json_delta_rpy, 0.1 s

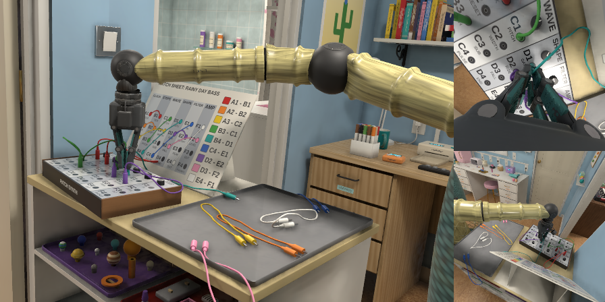R 955 68 909, 1 0 -100, -66 -75 0, 6. Base. Camera -20 678 1217, 69 -68 -23, -69 -72 8

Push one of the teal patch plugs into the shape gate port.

{"arm": {"position": {"x": 0.0, "y": 0.7, "z": 0.0}, "grip": 0.14}}
